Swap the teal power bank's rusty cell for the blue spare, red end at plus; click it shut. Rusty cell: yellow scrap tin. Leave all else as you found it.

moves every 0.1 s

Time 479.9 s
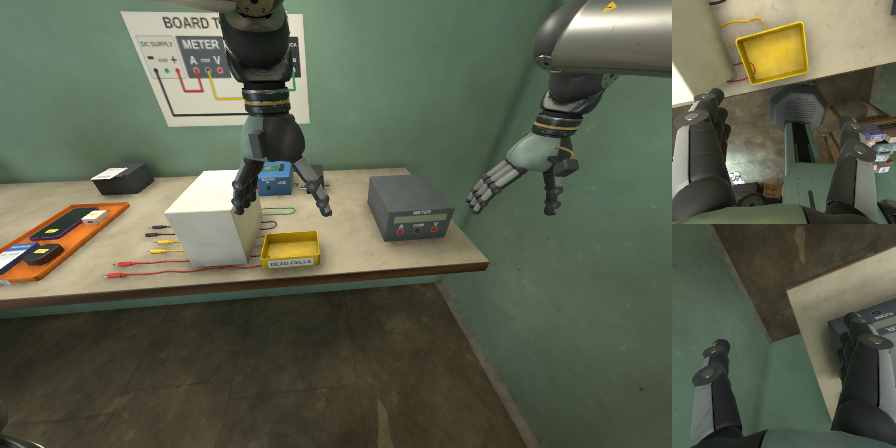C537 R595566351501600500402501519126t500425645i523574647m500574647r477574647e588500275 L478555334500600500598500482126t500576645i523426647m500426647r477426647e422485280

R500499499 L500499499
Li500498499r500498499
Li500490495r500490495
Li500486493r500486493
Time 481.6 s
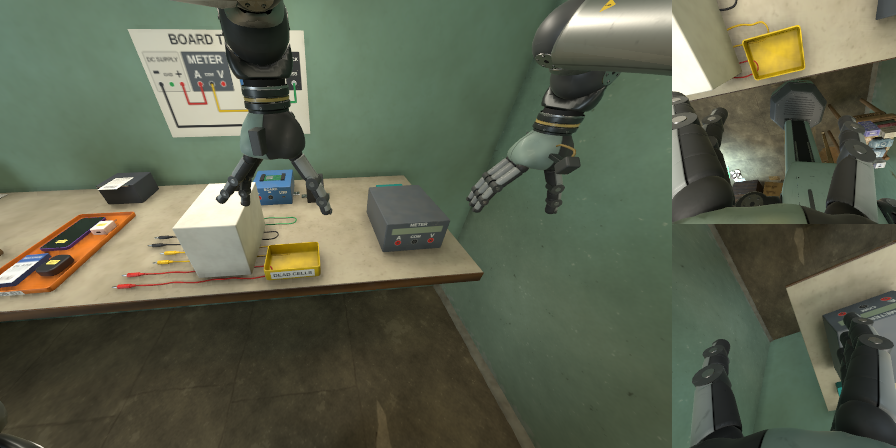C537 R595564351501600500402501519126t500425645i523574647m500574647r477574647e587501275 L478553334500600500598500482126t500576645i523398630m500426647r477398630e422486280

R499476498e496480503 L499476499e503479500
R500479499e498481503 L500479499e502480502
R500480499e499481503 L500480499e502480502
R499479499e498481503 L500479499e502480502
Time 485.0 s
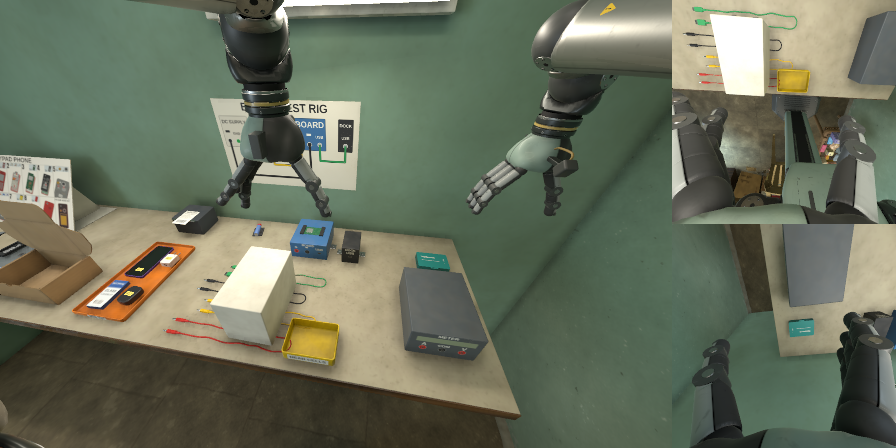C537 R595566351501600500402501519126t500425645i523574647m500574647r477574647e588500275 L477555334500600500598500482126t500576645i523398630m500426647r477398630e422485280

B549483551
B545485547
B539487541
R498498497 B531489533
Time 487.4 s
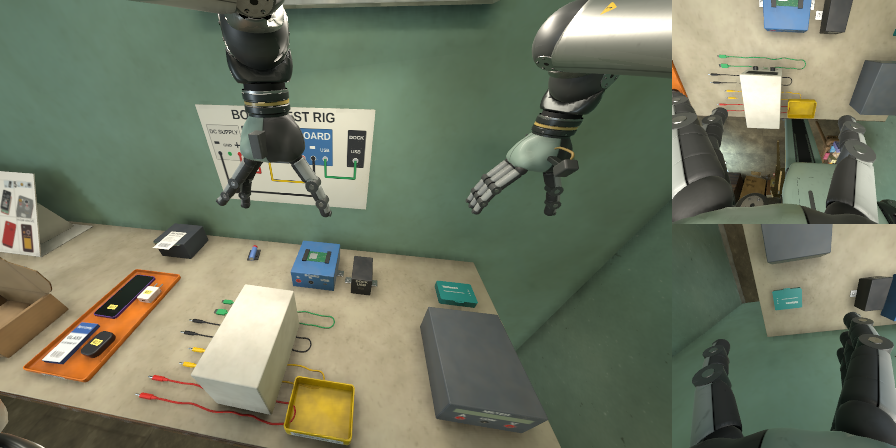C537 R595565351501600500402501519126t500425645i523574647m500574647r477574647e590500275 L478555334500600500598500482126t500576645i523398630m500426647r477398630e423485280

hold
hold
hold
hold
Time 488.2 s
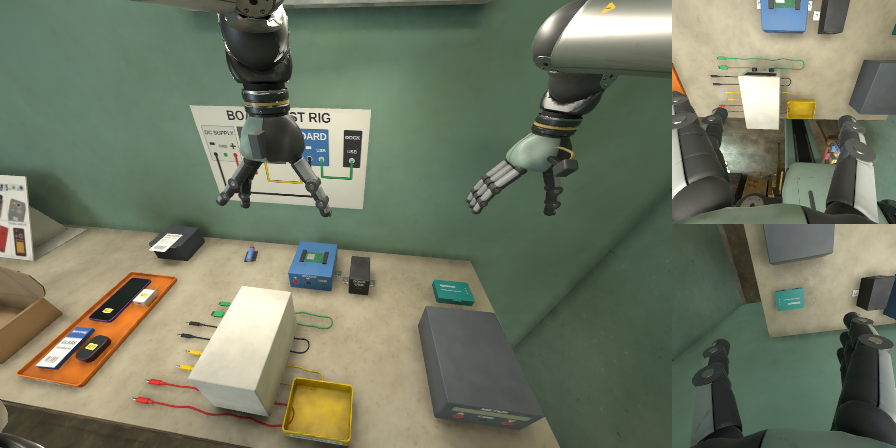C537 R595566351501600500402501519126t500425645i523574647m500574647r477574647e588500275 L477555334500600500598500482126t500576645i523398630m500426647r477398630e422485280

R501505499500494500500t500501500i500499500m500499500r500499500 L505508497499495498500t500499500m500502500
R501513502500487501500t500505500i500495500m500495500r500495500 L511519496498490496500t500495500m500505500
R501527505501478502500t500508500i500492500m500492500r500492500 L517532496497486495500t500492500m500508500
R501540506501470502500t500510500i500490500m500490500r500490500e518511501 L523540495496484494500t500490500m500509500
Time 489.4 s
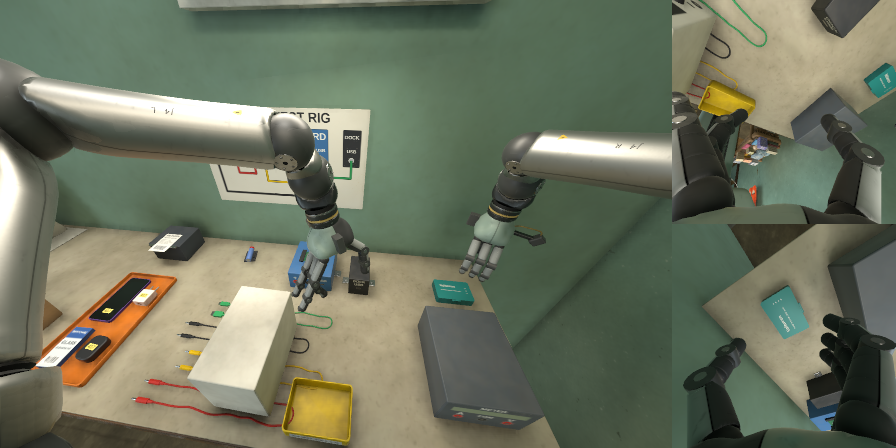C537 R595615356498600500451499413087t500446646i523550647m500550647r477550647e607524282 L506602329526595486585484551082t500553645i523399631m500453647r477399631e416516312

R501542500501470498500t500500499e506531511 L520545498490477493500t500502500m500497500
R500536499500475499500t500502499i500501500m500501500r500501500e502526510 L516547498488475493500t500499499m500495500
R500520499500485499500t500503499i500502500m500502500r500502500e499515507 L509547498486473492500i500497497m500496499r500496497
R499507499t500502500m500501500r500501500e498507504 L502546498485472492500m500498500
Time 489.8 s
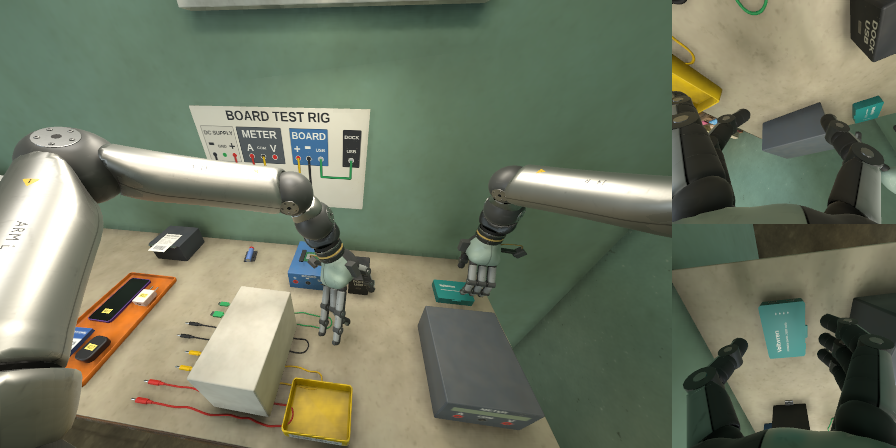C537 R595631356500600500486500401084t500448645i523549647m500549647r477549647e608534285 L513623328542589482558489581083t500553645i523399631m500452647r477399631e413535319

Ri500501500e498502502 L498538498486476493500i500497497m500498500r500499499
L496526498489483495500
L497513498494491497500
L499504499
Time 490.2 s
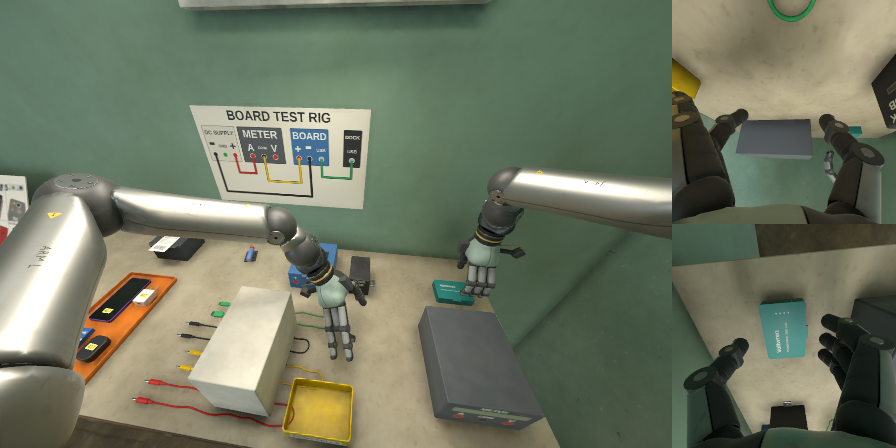C537 R596631356500600500486500401084t500448645i523550647m500549647r477549647e609534286 L513635327554582480534500594084t500552645i523400631m500450647r477398629e407549320

hold
hold
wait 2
R499499498
L499498498
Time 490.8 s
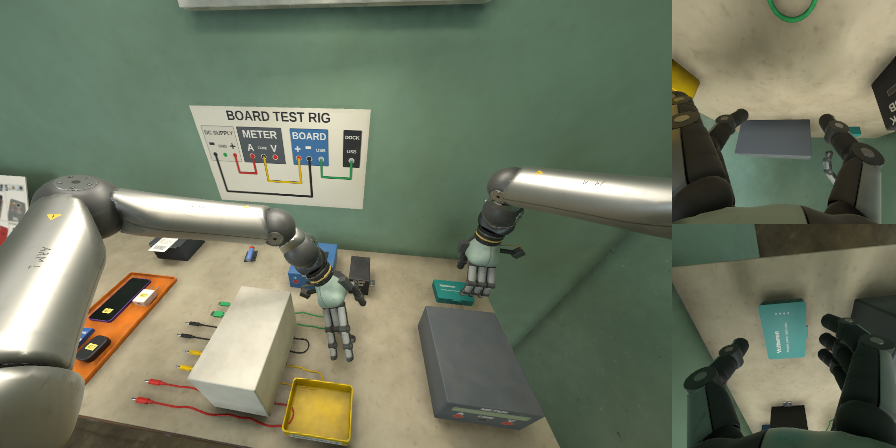C537 R595631356500600500486500401084t500448645i523550647m500549647r477549647e609534286 L513635328554582480534500594084t500552645i523400631m500450647r477398629e406549320

R500498498
hold
hold
hold
R499507499
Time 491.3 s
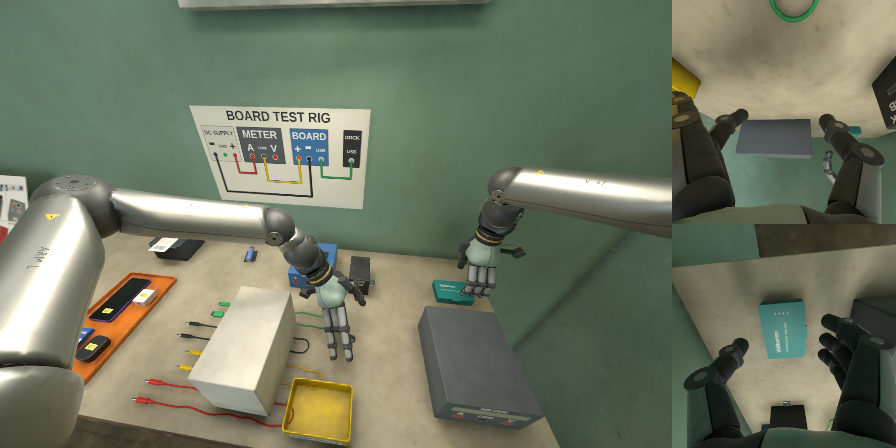C537 R595631356500600500486500401084t500448645i523550647m500549647r477549647e609534285 L513635327554582480534500594084t500552645i523400631m500450647r477398629e406549319

R499515499501499500500
R500521499e503520505
R500524499500500501500
R500523499
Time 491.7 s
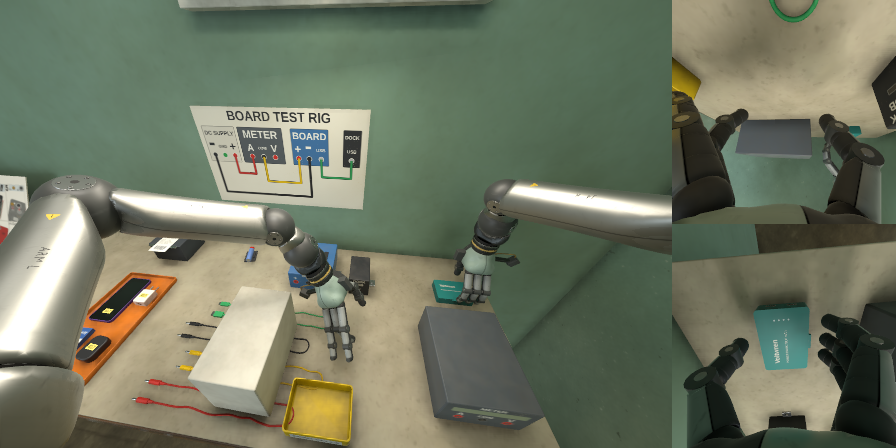C537 R595640356500600500487500401084t500448645i523550647m500549647r477549647e610541287 L513635327554582480534500594084t500552645i523400631m500450647r477398629e406549320

R499518499
R499513499
R499508499
R500504499
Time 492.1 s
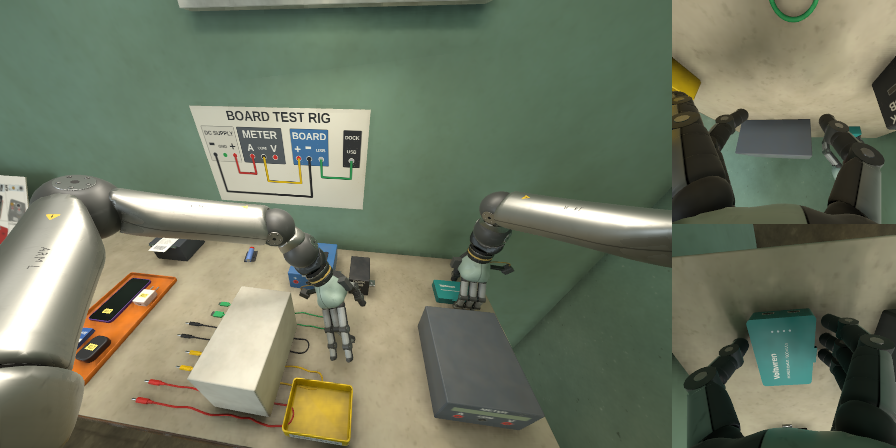C537 R595646356499600500487500401084t500448645i523550647m500549647r477549647e610544288 L513635327554582480534500594084t500552645i523400631m500450647r477398629e406549319

hold
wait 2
Rt500502500i500498500m500498500r500498500
Rt500506500i500495500m500495500r500495500
Rt500509500i500492500m500491500r500491500
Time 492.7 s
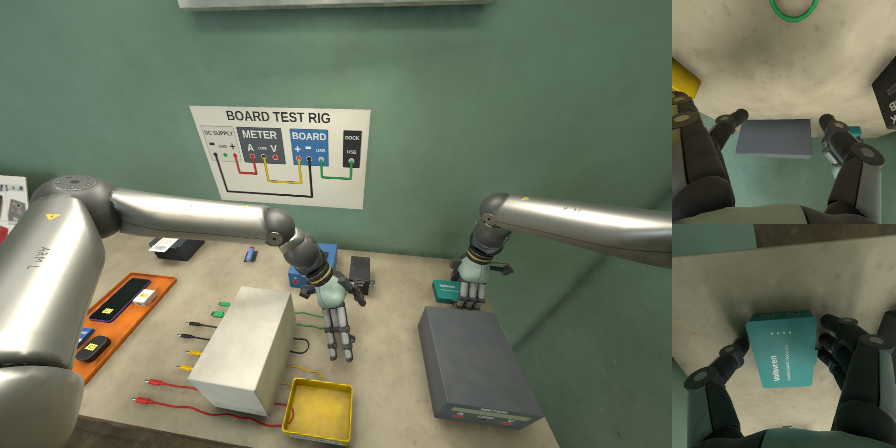C537 R595647356499600500487500401080t500450645i523548647m500548647r477548647e610545288 L513635327554582480534500594084t500552645i523400631m500450647r477398629e406549319

Rt500511500i500490500m500489500r500489500
Ri500489500m500489500r500489500
Rt500495500i500495500m500495500r500501500
Rt500505500i500497500r500496500
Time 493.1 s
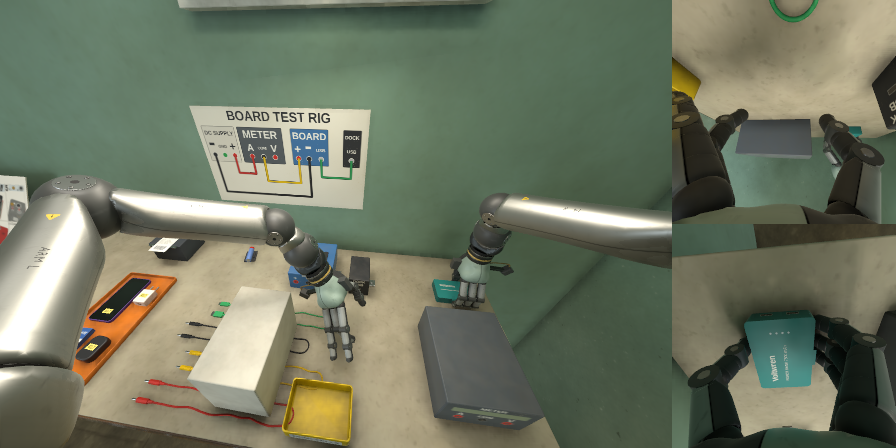C537 R595647356499600500487500401067t500454645i523539647m500539647r477540647e610545288 L513635327554582480534500594084t500552645i523400631m500450647r477398629e406549320

Rt500527495i500488498m500488498r500487498
Rt500546485i500479495m500478495r500476495
Rt500550481i500475494m500474494r500473494
R499497498t500551479i500471493m500470493r500470493
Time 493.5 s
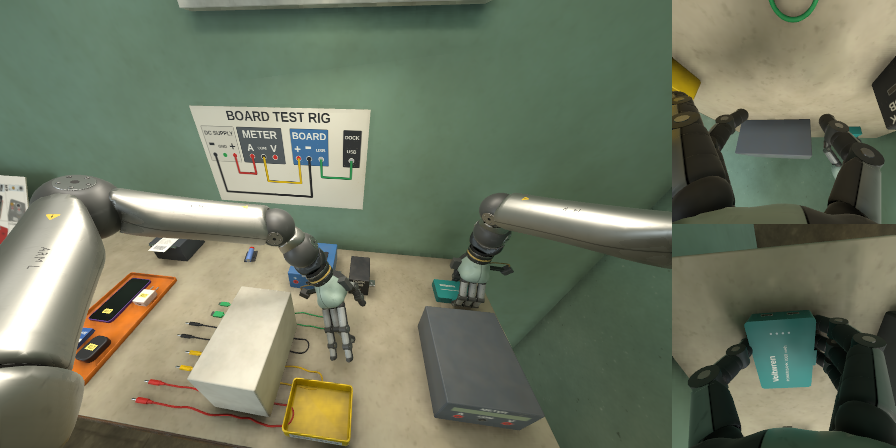C537 R595647356500600500487500401063t500457645i523538646m500538646r477539646e610545288 L513635327554582480534500594084t500552645i523400631m500450647r477398629e406549319

R499493498i500470493
R500487499t500550480
R500482499
R498479499 L501499499
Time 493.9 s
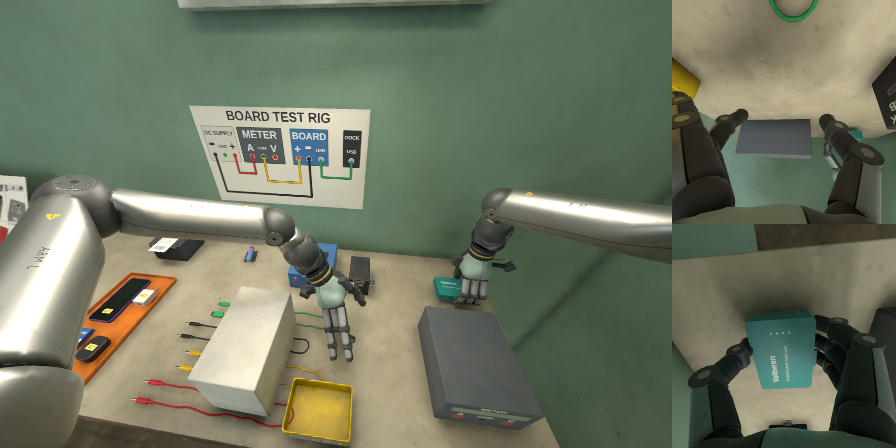C537 R595642356500600500487500401063t500458645i523538646m500538646r477539646e611542287 L513635327554582480534500594084t500552645i523400631m500450647r477398629e406549319

R490483501500502499500 L505498497499504502500
R480489505501506499500 L508497496497508504500
R467495507501510498500 L502495500499503502500
R456497508501513497500 L494495504503496498500
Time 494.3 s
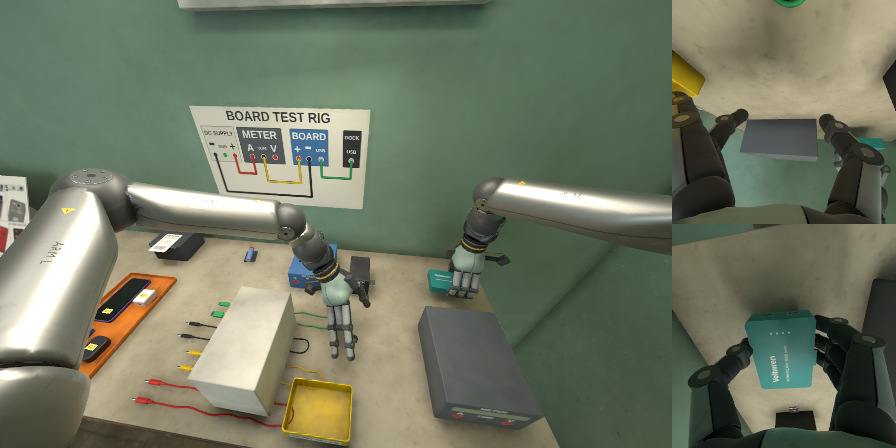C537 R587638358501600501478501402063t500458645i523538646m500538646r477539646e606540289 L514634327550583476539503592084t500552645i523400631m500450647r477398629e410547321

R449497506502515496500 L491498502503494497500
R447498501502517497500 L495502499501496498500
R451502495501516497500
R455505489500515498500e473503513
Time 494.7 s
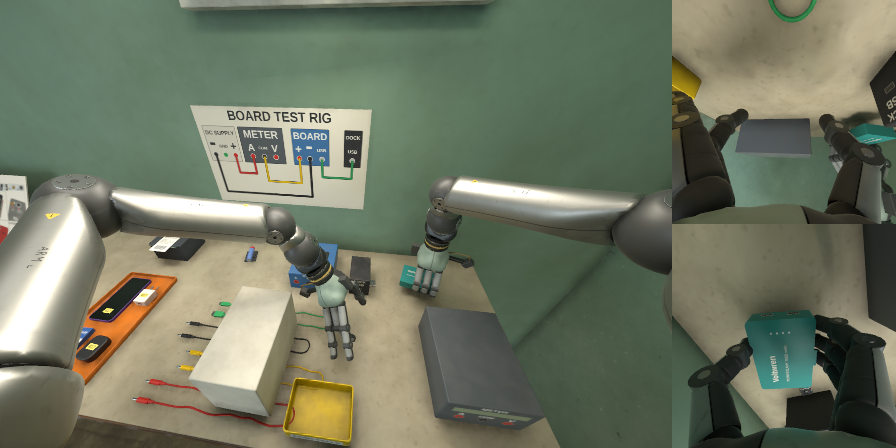C537 R566638359507600502456505410063t500458645i523538646m500538646r477539646e596542296 L513634328554582481534500594084t500552645i523400631m500450647r477398629e407548320

R457506479500513498500e476495509
R461505472500509499500e484495505
R465504465499504500500
R470502461498499501500e497496500
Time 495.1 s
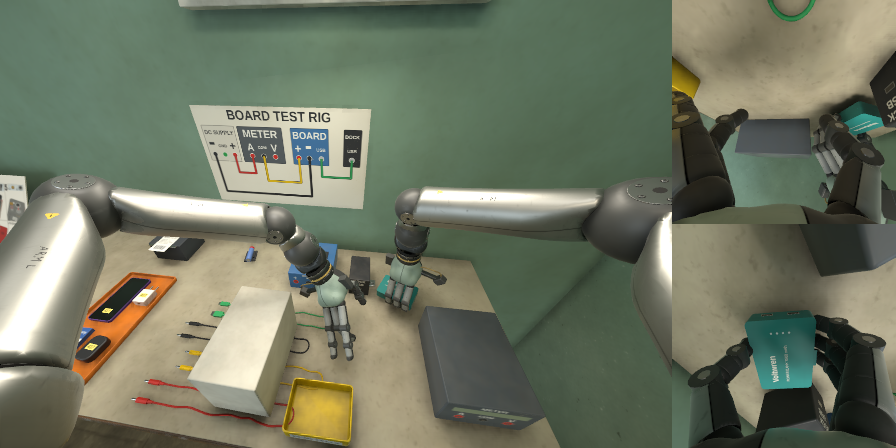C537 R548641348510599500444506417063t500458645i523538646m500538646r477539646e589540299 L513634328554582481534500594084t500552645i523400631m500450647r477398629e406548319

R473501459498495502500e496490499
R473499459498492503500e499491498
R472497460498488503500
R471495463499486503500
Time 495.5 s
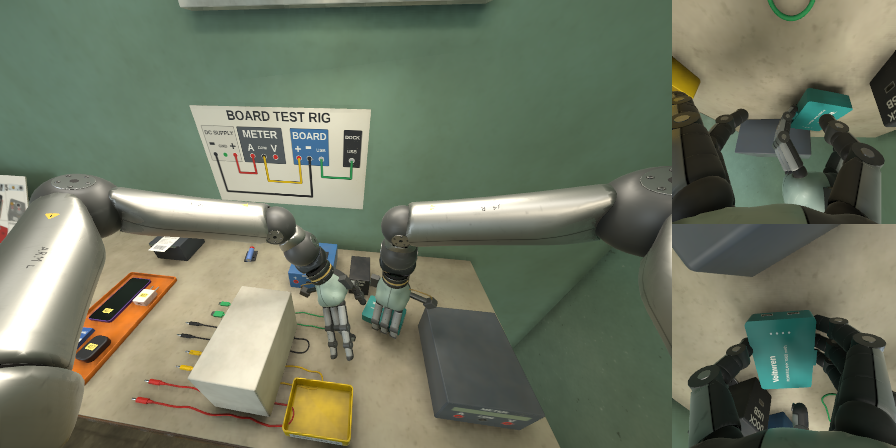C537 R536641331507600499454502411063t500458645i523538646m500538646r477539646e588537298 L513634328554582481534500594084t500552645i523400631m500450647r477398629e406548320

R474496471499488503500
R481500481499492502500
R490507491499496501500
R497513496500498501500
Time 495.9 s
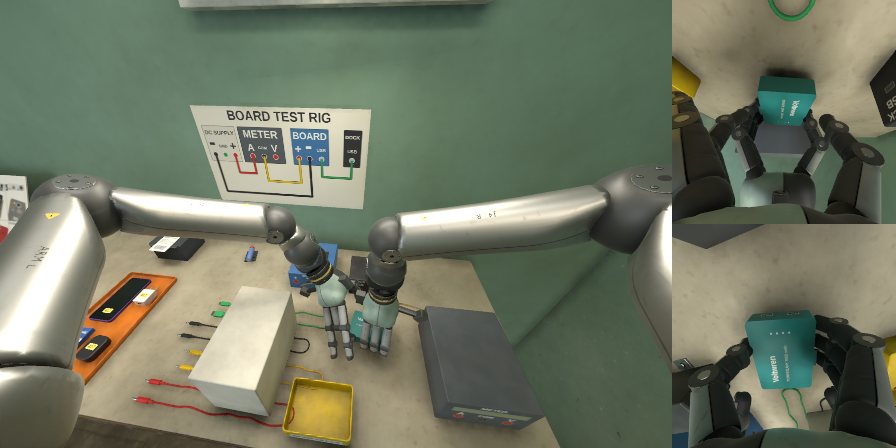C537 R527641323505600499466500406063t500458645i523538646m500538646r477539646e586538299 L513634328554582481534500594084t500552645i523400631m500450647r477398629e406548320

R501513499
R502510499
R501504499
hold
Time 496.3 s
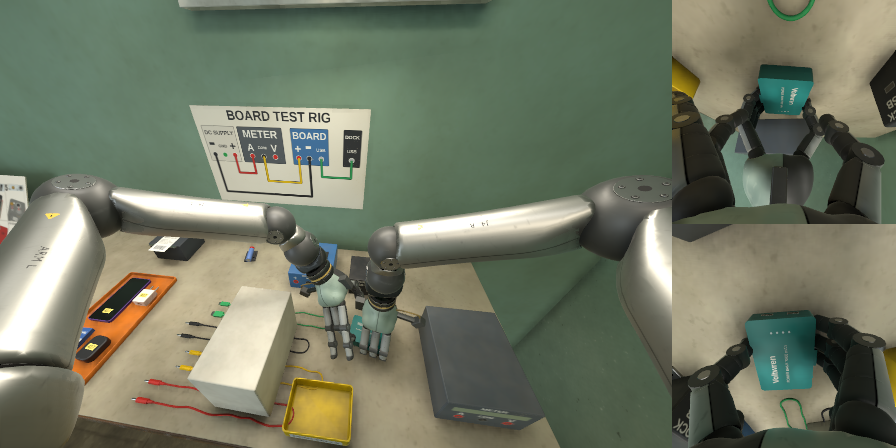C537 R527647322504600499467500406063t500458645i523538646m500538646r477538646e586541300 L513634328554582481534500594084t500552645i523400631m500450647r477398629e406548320

hold
L503517498500499500500t500499500i500498498m500501500
L506533497t500492500i500499499m500512500r500502501e511518507
L505534497500499499500t500499500i500498498m500501500r500500499e509517506
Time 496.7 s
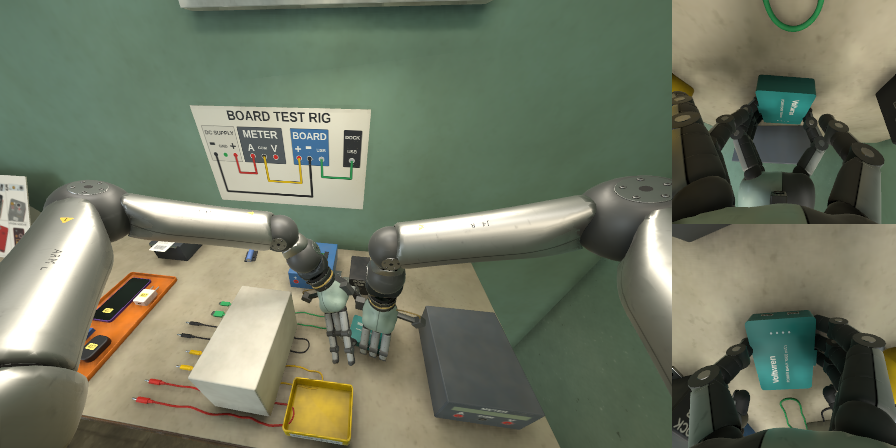C537 R527647322504600499467500406063t500458645i523538646m500538646r477538646e586541300 L514641328554582481533500594079t500550645i523400632m500453647r477398630e409552321

L504524498t500494500m500508500r500499500
L501513498t500501500i500496496m500496500r500498499
hold
hold
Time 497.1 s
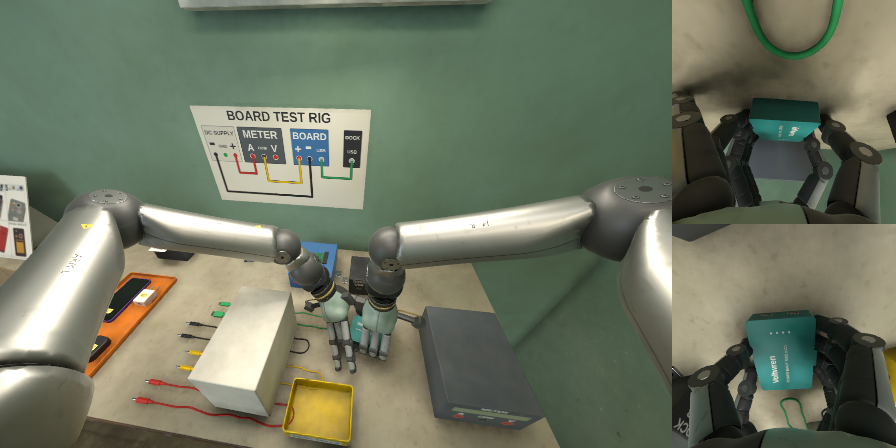C537 R527647322504600499467500406063t500458645i523538646m500538646r477538646e586541300 L515648327555582481533500595076t500548645i523401632m500455647r477397629e410556322

Lm500497500
hold
Lm500498500
L501499499
Lm500499500
Lm500501500
L501500499
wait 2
R500496499499500498500 Lt500497500i500497497m500503500
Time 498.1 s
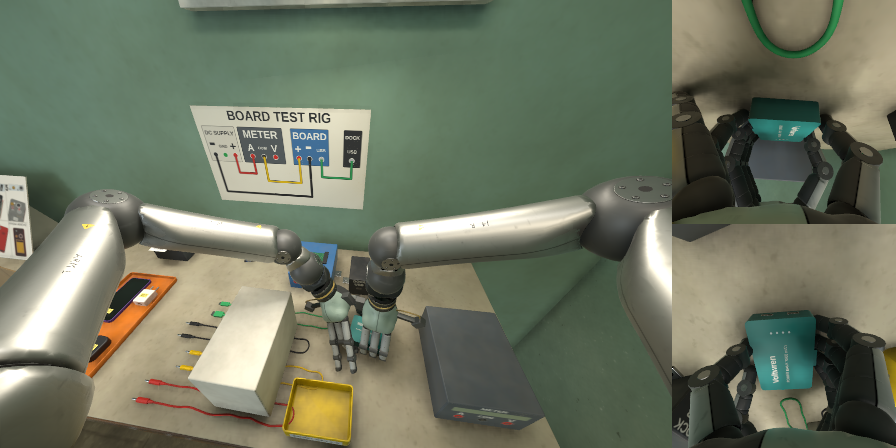C537 R527647322504600499467500406063t500458645i523538646m500538646r477538646e586541300 L515648327555582481533500595079t500549645i523401632m500452647r477397629e410556322

R499493499498500496500 Lt500494500m500507500
R499494499 Lt500491500m500510500
L500499499t500490500m500512500
Lt500492500m500511500
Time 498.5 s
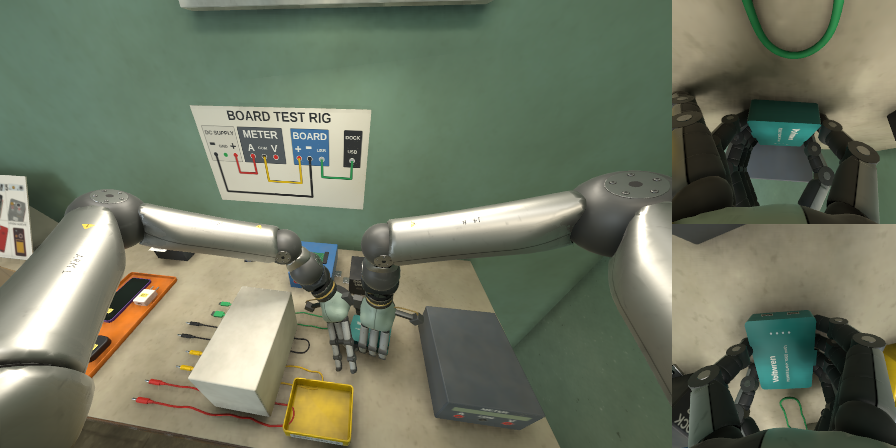C537 R527645322508600497467500406063t500458645i523538646m500538646r477538646e583539301 L515648327555582481533500595067t500542645i523401633m500458647r477397629e410556322

Lt500492499i500497497m500514498
Lt500472493i500499499m500543486r500503503
R500498499 Lt500455483i500502501m500563467r500506505
R500496499 L500502499t500451479i500504503m500567460r500508506
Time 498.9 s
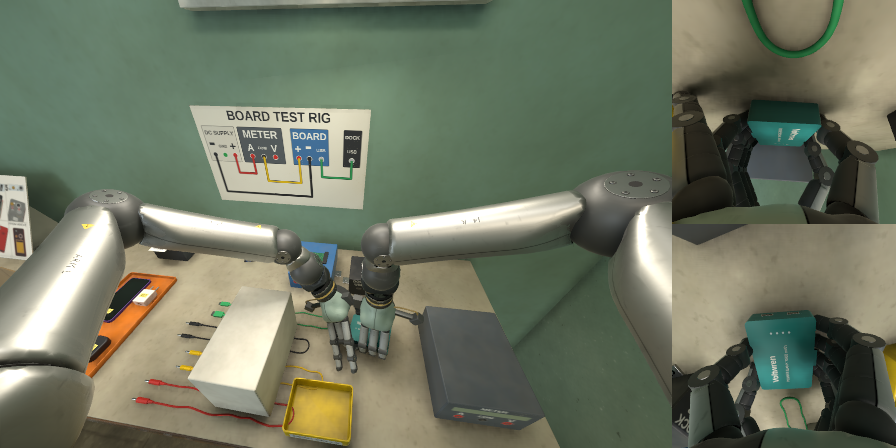C537 R527645322508600497467500406063t500458645i523538646m500538646r477538646e583539301 L515648327555582481533500595063t500540645i523403634m500460646r477400632e410556322

R501495499 L501505499t500450478i500505504m500568458r500506505
R501493499 L500507499i500505504r500506505
R501493499 L500510499i500506505r500507505
R501495499 L500512498r500505504
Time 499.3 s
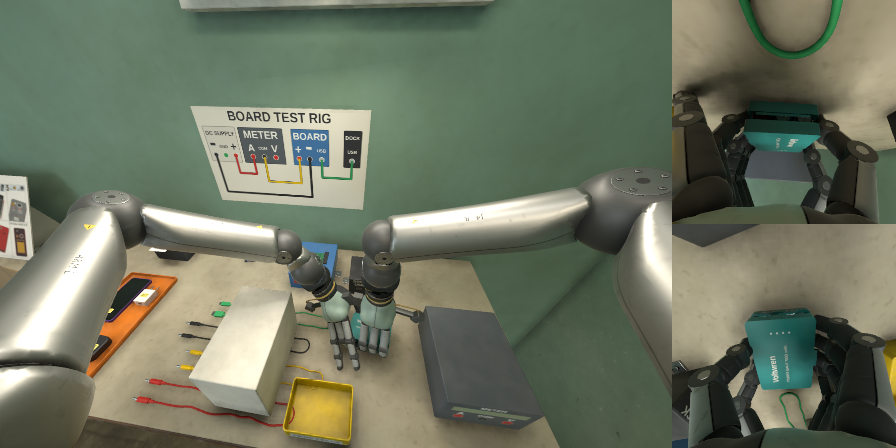C537 R527643323508600497467500406063t500458644i523538646m500538646r477538646e583538301 L516649328555581481533500595062t500539644i523404635m500459646r477408638e411556323

R501496500 L500515498
R501497501 Li500508506r500503502
hold
R501499500
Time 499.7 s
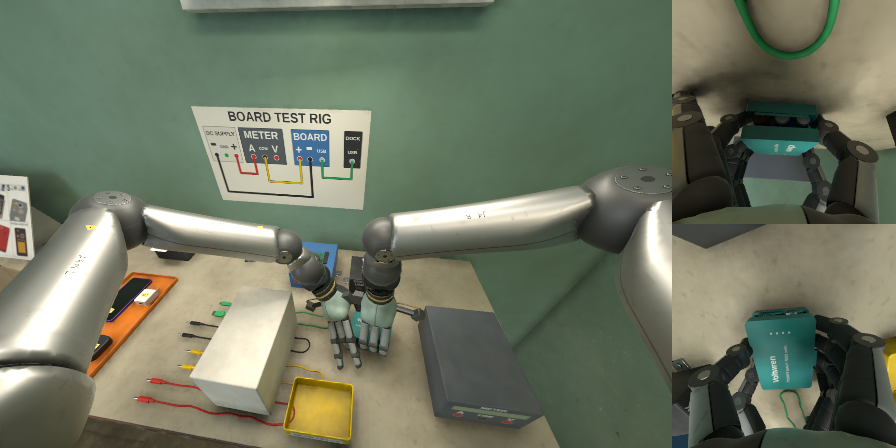C537 R527642323508600497467500406063t500458644i523538646m500538646r477538646e584538301 L516649329555581481533500595062t500538644i523403634m500458646r477412641e411557323

hold
Rt500548482i500472494m500471493r500472494 L499514497t500463487i500504503m500559475
R501497500501500501500t500542486i500475495m500474494r500475495 L499509497t500487498i500502502m500523497
R501493500501500502500t500537490i500478496m500477496r500478496 L499503497t500501500i500499500m500500501
R502489499501500503500t500533492i500480497m500479497r500480497 L500500497m500499500
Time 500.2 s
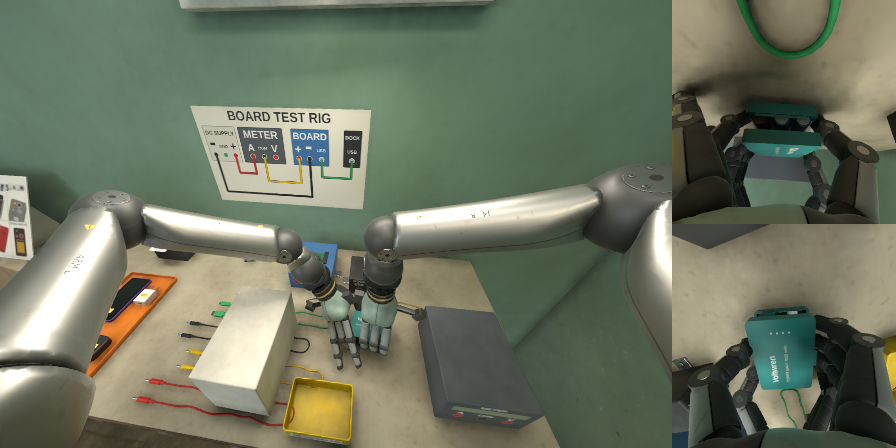C537 R527641323507600498467500406063t500457644i523538646m500538646r477539646e585537300 L515648328555582481533500595065t500539644i523403634m500457646r477413641e410556323

R501487498501500503500t500531493i500481497m500481497r500482497 L500499498
R501486498501500503500t500529494i500482497m500482497e509491494 L500498497501500500500t500500499m500499500
R501486498501500503500t500528494i500483497r500483497 L500497498t500502500m500499500
R502489498501500503500t500528495m500483497r500484498 L500493499t500508500i500498498m500495500r500495496
